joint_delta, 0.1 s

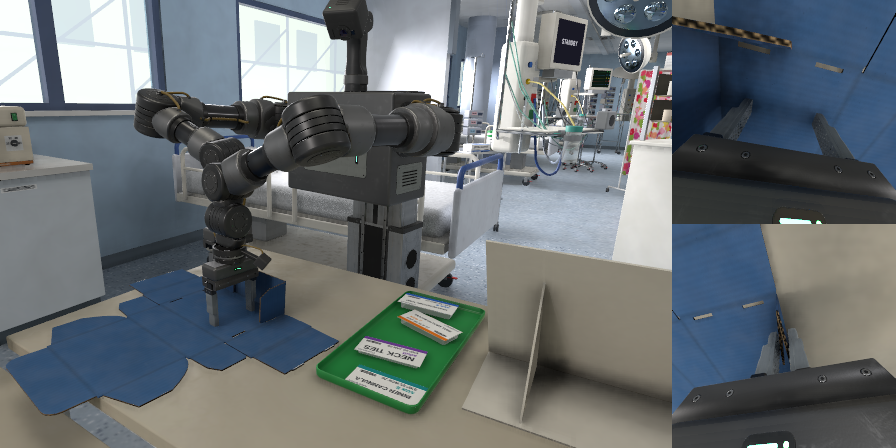R joints 96 11 -113 119 -69 -6 106, 404 -95 48, 1 0 -100, -100 -1 -1, 14. L joints 94 0 -118 91 -62 4 91, 487 27 15, 0 0 -100, 100 1 0, 85. Torso joints 710. Base. Camera 1013 764 459, -73 -63 -27, -65 76 2

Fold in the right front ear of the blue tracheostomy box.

R502497503496500510499534 L491498495491505500493501 B500500500
